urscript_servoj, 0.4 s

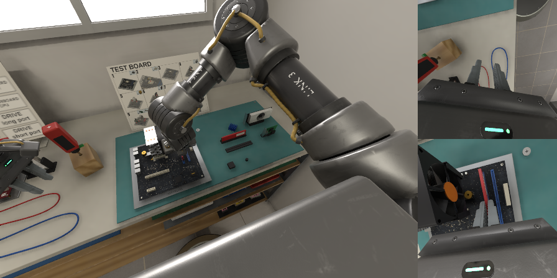R joints 109 -3 -124 114 -61 -22 22, 510 -41 65, 46 2 -89, 3 -100 -1, 5. L joints 131 47 -127 126 -70 19 52, 429 331 188, 0 0 -100, -93 37 0, 27. Torso joints 730. Base. Head -20 51. Camera 122 -26 571, 60 -22 -77, -35 -94 0
servoj([1.8957, -0.0443, -2.1712, 1.9844, -1.0574, -0.3812, 0.3816]) # right
rq_move(243) # right
servoj([2.2891, 0.8173, -2.2151, 2.1987, -1.2218, 0.3340, 0.9041]) # left
rq_move(192) # left
set_torso([0.730])
set_base([0.000, 0.000, 0.0000])
set_head([-0.3567, 0.8828])

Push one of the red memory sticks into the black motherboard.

servoj([1.8922, -0.0357, -2.1734, 1.9942, -1.0530, -0.3796, 0.3727]) # right
rq_move(255) # right
servoj([2.2899, 0.8163, -2.2143, 2.1999, -1.2220, 0.3347, 0.9061]) # left
set_head([-0.3545, 0.8824])
